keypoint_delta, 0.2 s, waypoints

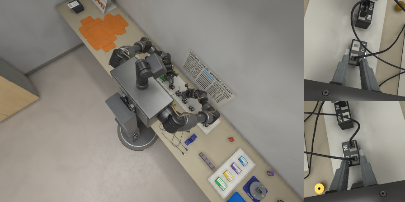R 384 1430 577, -30 88 37, 78 0 63, 23. L 290 1432 694, 30 88 -37, -78 0 -63, 23. Base. Camera 2284, 6 94 32, 100 -6 0

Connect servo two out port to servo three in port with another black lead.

R513435482504502499498497505 L493460510501501502501501502 B500500500
